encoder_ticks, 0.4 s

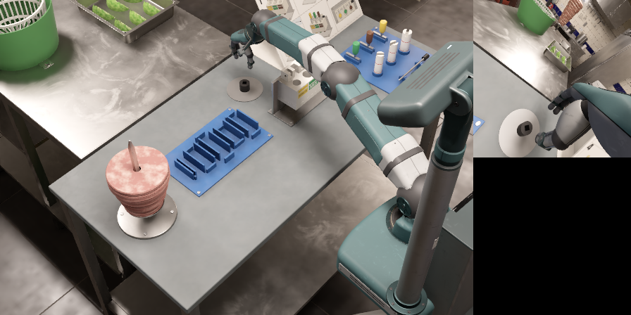R joints 10 65 38 40 -6, 838 -120 135, -2 -6 -100, 100 -8 -2, 50, tips 15 14 124, 21 79 125, 5 79 125. Torso joints 680. Base. Camera -429 904 1535, 52 -40 -75, -65 -76 -4
2157,2789,2486,2505,1979,50,15,14,124,21,79,125,5,79,125,680,0,0,2048

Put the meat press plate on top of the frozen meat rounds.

2161,2855,2466,2459,1975,50,15,14,124,21,79,125,5,79,125,680,0,0,2048
